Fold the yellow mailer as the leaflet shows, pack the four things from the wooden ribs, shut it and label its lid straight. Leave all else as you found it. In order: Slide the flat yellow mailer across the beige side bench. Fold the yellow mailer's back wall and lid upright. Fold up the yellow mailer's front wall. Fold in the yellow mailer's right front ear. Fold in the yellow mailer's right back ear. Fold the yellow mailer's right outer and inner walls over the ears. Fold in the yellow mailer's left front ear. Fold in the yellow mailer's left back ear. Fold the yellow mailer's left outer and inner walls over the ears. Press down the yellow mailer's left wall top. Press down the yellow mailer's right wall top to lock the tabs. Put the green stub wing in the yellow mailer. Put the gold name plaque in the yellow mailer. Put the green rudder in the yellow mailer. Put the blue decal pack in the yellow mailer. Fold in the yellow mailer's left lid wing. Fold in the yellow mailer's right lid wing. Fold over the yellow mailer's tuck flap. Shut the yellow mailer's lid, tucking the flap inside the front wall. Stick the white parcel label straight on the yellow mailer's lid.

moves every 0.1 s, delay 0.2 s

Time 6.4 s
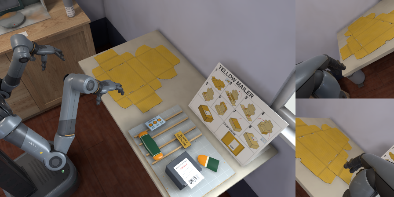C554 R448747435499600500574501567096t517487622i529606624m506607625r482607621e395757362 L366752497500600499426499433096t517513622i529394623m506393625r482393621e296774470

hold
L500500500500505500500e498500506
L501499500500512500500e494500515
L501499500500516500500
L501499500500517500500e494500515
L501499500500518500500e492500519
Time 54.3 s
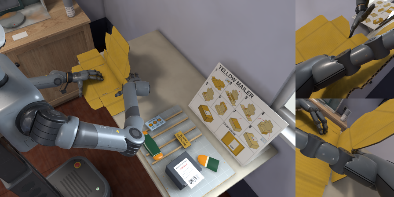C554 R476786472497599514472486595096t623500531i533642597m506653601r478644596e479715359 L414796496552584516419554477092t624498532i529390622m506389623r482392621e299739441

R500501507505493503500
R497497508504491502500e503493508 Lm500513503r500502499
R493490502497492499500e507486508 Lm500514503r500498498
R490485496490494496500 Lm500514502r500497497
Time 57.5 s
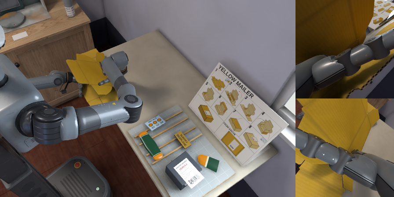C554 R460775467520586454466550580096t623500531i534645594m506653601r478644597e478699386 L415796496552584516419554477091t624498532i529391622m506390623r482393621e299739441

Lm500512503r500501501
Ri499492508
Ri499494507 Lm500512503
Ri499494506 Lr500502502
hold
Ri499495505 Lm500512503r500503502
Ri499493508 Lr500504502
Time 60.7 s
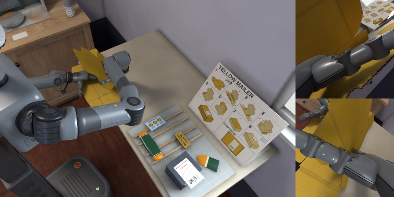C554 R461771466519589458464546581096t623500531i534647590m506653601r478644597e480698383 L415796496552584516419554477091t624498532i529391622m506390624r482393622e299739441

R504502502502499501500i501504494e502498498 Lr500502499
R511502503507499504500i501504494e506499487 Lm500515502r500498498
R517503505512500506500 L498513498m500514502r500497497
R519507507515500507500i501504494 Lr500499498
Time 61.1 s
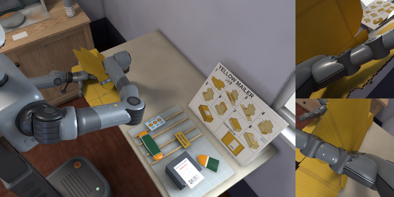C554 R463771467519590460462544582096t623500531i534645594m506653601r478644597e481698382 L415796496552584516419554477091t624498532i529391622m506390623r482393621e299739441

R518511508516500508500 Lm500513503r500501500
R517514508516500508500 Lm500512503
R516516508515501507500i500498503 Lm500511503r500501502
R515519508515502507500i499496505 Lr500501501
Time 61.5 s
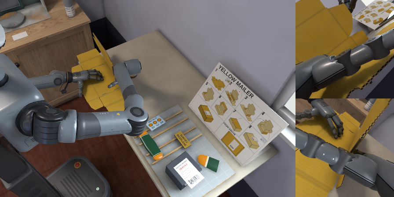C554 R470775470508598482459520589096t623500531i534649588m506653601r478644597e483701373 L415796496552584516419554477091t624498532i529391622m506390623r482392620e299739441

R514521509515504506500i499496505 Lm500511503r500502501
R513523509515506506500i500497504 Lr500503501
R511520508512506505500i500498503 Lr500504502
R507511505507503503500i500498503
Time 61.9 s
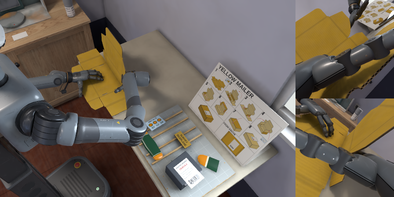C554 R475783474499600504463496593096t623500531i534645593m506653601r478644597e481708367 L415796496552584516419554477092t624498532i529390622m506389623r482392621e299739441

Lr500505502
R500501501500500500500 Lm500511503
Lr501505501
R501502501 Lm500512503
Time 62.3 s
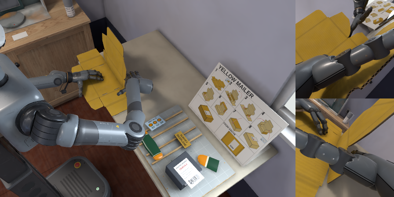C554 R477786476495599514467486593096t623500531i533643596m506653601r478644597e479713365 L415796496552584516419554477092t624498532i529390622m506390623r482393621e299739441

R506501494 L498504499497501506500r500504500
R516499478502500501500 L496484503496498509500m500513503
R525497463503500501500 L493468507496498511500i499506502m500513502r500502499
R527495456503500501500e507489461 L490464511498504511500i499506502r500498499
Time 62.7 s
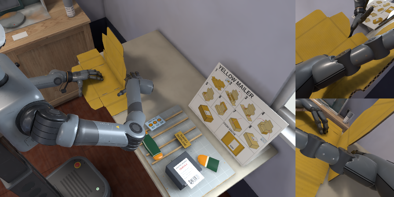C554 R479786473495599514467486593096t623500531i533643596m506653601r478644597e480712363 L414795496550586515418552477089t624498532i529393623m506392625r482395621e299739440

R522495456503499502500e505489463 L489470512499511510500i500503501m500495499r500497500e487488534
R513497459503498502500 L489478516500515509500i500500501m500491498r500497500e485480547
R500500461503498501500 L490482518500516509500i500497499
R486502462503497502500 L491483516500517509500i500496498m500495499
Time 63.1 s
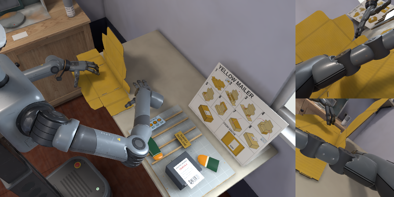C554 R489784455493598519467480592096t623500531i533643596m506653601r478644597e482709347 L410782500537592509409538483082t624498532i529399625m506400626r482394621e298739441

R475504463503496502500 L491482514500518509500i500496499
R466505468504496502500 L492481514500518509500
R459507474504497502500 L493481516500517508500
R455509479504499503500e492498478 L493482517500517508500
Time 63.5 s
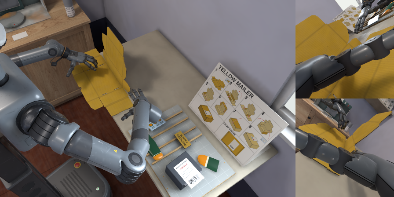C554 R481785439491597524463474589096t623500531i533643596m506653601r478644597e480706331 L405774507526597502404525508087t624498532i529397624m506393624r482393621e295728462

R453510481505499503500e492499481 L494482517500517509500
R452511481506500503500 L495482516500517509500
R452512481506500503500 L497485512500514507500
R452513481506500503500 L498492506500507504500
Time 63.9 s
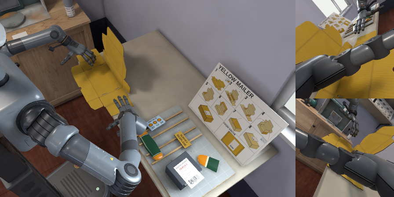C554 R461788430487594531462466586096t623500531i533643596m506653601r478644597e476705320 L402766514513599498407513534088t624498532i529394623m506393624r482393621e299719477

R452515480506499503500
R453516479506499503500 L499500500
R457519481506500504500 L500500500500500500500
R465526485506500504500
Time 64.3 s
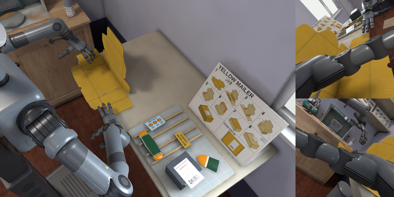C554 R443793423484591539463458583096t623500531i533643596m506653601r478644597e468710312 L401763516508600497410509543088t624498532i529394623m506393624r482393621e303716483

R475536489506500503500
R486545495506500502500
R493542499505500502500
R497523500
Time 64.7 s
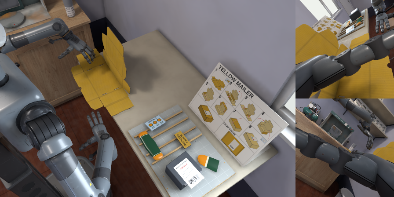C554 R426807417479585548466447578096t623500531i533643596m506653601r478644597e447724305 L401763516508600497410509543088t624498532i529394623m506393624r482393621e303716483

R500507500
hold
R500500499500500500500
hold
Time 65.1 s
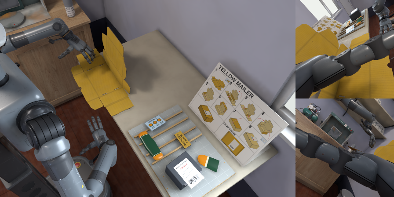C554 R425815417478583551467444576096t623500531i533643596m506653601r478644597e435733308 L401763517508600497410509543088t624498532i529394623m506393624r482393621e303716483

R500500500
hold
hold
R500499499
hold
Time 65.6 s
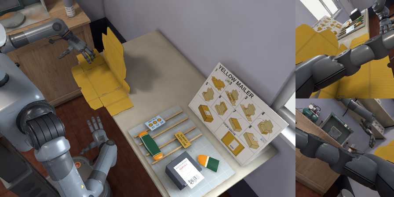C554 R424815417477583551467444576096t623500531i533643596m506653601r478644597e435733308 L401763516508600497410509543088t624498532i529394623m506393624r482393621e303716483

hold
hold
Lt499502501
Lt493510524
Lt474517554
